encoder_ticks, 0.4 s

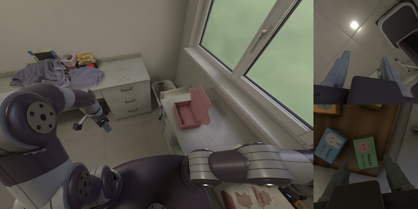R joints 103 47 23 79 -16 26 60, -70 -646 90, -14 -9 -99, -52 85 0, 67. L joints 8 -6 25 118 0 44 -57, 337 226 295, 0 1 -100, -77 -64 -1, 60. Torso joints 719. Base. Camera 15 -13 839, 62 -9 -78, -14 -99 0
3216,2577,2314,2942,1863,2338,2735,67,2135,1979,2330,3385,2044,2544,1394,60,719,0,0,2048

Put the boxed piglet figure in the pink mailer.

3221,2639,2314,2892,1845,2328,2747,57,2134,1978,2330,3386,2044,2544,1396,60,719,0,0,2048
